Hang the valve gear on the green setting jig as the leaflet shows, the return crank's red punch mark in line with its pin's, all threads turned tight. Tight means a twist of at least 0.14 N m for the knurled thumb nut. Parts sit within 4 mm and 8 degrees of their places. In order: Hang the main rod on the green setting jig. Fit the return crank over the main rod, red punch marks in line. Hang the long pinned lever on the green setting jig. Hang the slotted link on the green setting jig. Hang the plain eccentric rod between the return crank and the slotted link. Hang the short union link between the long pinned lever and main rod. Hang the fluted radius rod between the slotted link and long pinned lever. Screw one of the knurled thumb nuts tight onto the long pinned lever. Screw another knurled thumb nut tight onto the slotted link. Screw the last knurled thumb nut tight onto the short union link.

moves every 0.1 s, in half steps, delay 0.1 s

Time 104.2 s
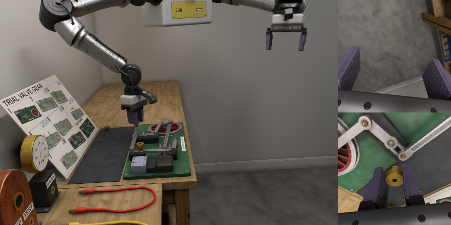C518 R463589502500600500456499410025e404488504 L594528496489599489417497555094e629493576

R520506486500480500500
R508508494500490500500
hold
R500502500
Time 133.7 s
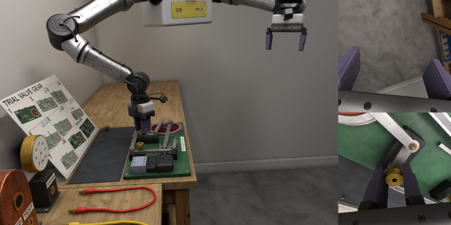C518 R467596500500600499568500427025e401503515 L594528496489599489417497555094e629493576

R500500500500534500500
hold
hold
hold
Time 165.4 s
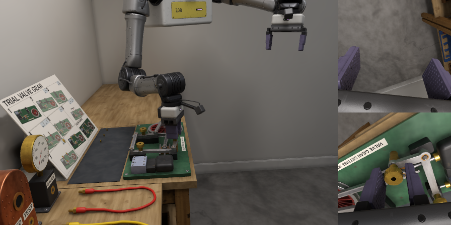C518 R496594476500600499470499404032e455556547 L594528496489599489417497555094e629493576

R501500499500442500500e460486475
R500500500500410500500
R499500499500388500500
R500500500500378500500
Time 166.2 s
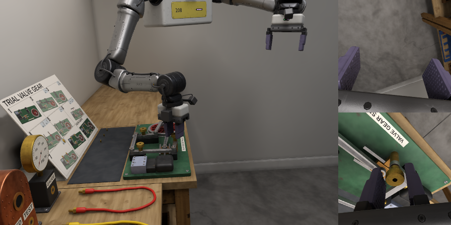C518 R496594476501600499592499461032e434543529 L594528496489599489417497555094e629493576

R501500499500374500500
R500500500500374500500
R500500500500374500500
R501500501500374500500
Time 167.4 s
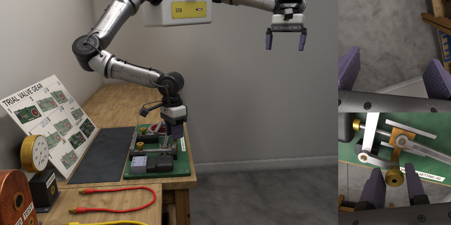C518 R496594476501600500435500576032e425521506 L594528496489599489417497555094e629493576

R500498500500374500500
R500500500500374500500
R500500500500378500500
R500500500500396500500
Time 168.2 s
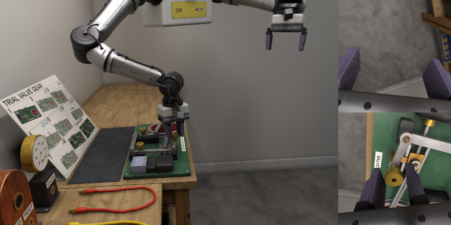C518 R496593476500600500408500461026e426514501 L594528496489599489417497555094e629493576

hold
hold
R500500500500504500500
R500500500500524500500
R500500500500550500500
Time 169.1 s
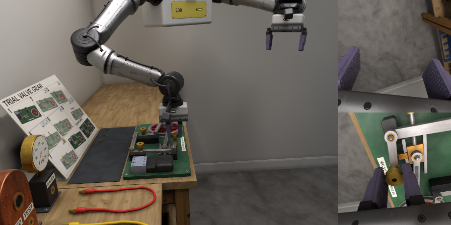C518 R496593476500600500403500526025e425518504 L594528496489599489417497555094e629493576

R500500500501626499500
R500500500501626499500
R500500500500626500500
R499500499500626500500
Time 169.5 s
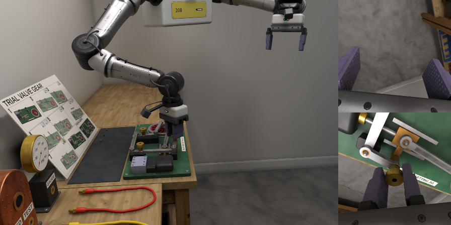C518 R496594476501600500459501591025e425523508 L594528496489599489417497555094e629493576

R499500499501626499500
R499500499501626499500
R499500501501628499500e509540540
R499500501501626499500
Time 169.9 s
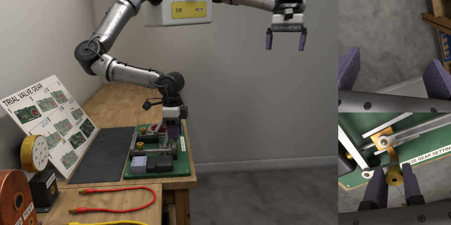C518 R496594476501600499546500589025e426529515 L594528496489599489417497555094e629493576

R499500501501626499500
R499500501503626500500
R500500500503626500500
R500500500501626499500
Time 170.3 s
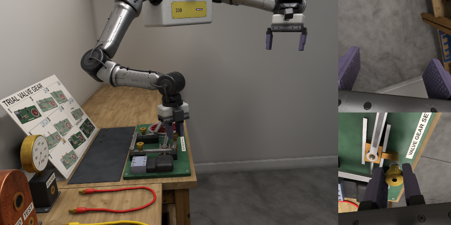C518 R496594476500600499598500521025e430538523 L594528496489599489417497555094e629493576

R500500500500628497500
R500500500500626497500
R499502499500626497500
R499502499501622499500
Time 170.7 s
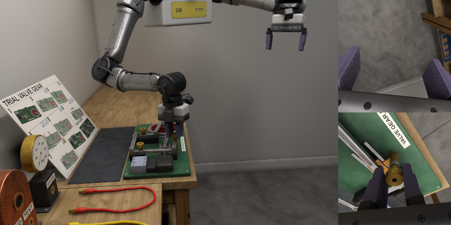C518 R496594476500600499577499436025e438547534 L594528496489599489417497555094e629493576

R499502501501600499500
R499502501500574500500
R500502500500540500500e516510513
R501502501
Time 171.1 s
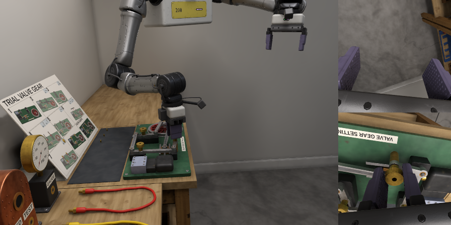C518 R496594476500600500524500403026e445552540 L594528496489599489417497555094e629493576

hold
hold
R501500501500502500520
hold
hold
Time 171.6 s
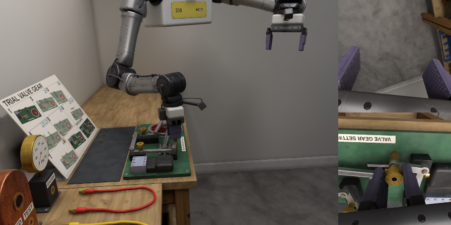C518 R496594476500600500521500402025e445552540 L594528496489599489417497555094e629493576

hold
hold
hold
hold
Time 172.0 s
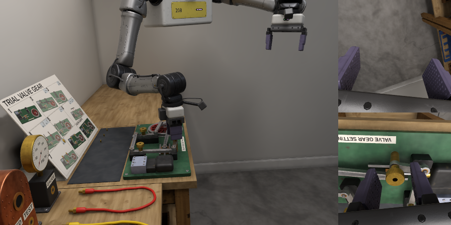C518 R496594476500600500521500402045e445552540 L594528496489599489417497555094e629493576

hold
R500488500
R500468500
R500444497497500500500
R500422497496500499500
R500410497490500496500
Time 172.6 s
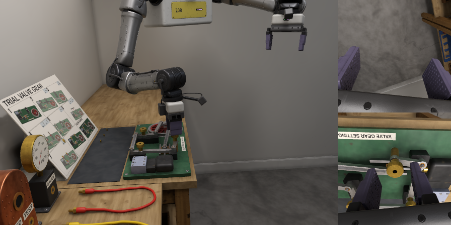C518 R496586476500600498521498402045e444551539 L594528496489599489417497555094e629493576

R501408496479500493500
R501414496472500492500e476492502
R503420494467500490500
R501432493470500493500
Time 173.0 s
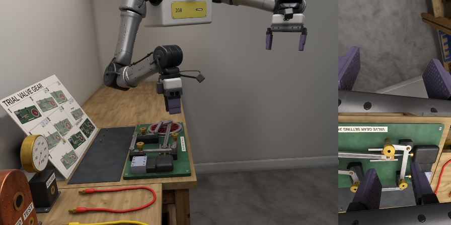C518 R496567475505598483521482404045e440550539 L594528496489599489417497555094e629493576

R501454496479500496500
R501474499487500496500
hold
R500498500
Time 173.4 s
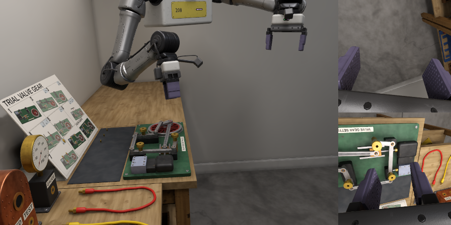C518 R497558474509595470520468407045e439549540 L594528496489599489417497555094e629493576

hold
hold
hold
hold
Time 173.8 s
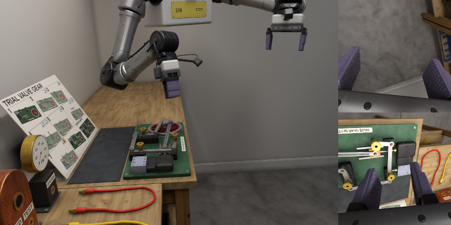C518 R497558474509595470520468407045e439549540 L594528496489599489417497555094e629493576

hold
hold
hold
hold
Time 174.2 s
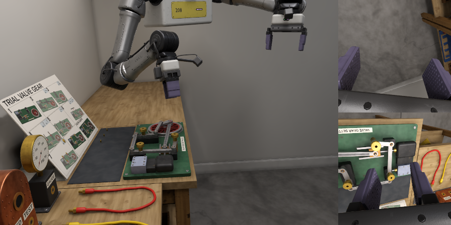C518 R497558474509595470520468407045e439549540 L594528496489599489417497555094e629493576

done
